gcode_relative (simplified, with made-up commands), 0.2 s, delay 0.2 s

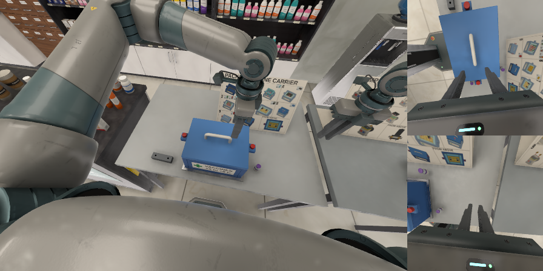R 498 -420 225, 0 0 -100, -6 -100 0, 18. L 441 -56 267, 0 -1 -100, 100 -1 0, 60. Base. Camera 124 10 691, 52 10 -85, 18 -98 0

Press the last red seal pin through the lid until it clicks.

M2
